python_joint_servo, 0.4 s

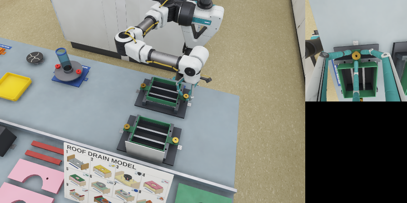R joints 98 23 -82 101 -87 98 -67, 460 23 928, 0 0 -100, 82 -57 0, 37, tips 0 -25 199, 22 12 199, -22 13 199. Torso joints 267. Base. Camera 1179 -15 1861, -55 -11 -83, -27 96 5
arm.servo_j([1.709, 0.406, -1.433, 1.766, -1.518, 1.717, -1.168])
arm.gripper.move(0.037)
arm.move_thumb(0.000, -0.025, 0.199)
arm.move_index(0.022, 0.012, 0.199)
arm.move_middle(-0.022, 0.013, 0.199)
torso.move(0.267)
base.move(0.000, 0.000, 0.000)

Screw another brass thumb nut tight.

arm.servo_j([1.694, 0.407, -1.418, 1.767, -1.531, 1.727, -2.210])
arm.gripper.move(0.030)
arm.move_thumb(0.000, -0.024, 0.199)
arm.move_index(0.020, 0.011, 0.199)
arm.move_middle(-0.021, 0.012, 0.199)
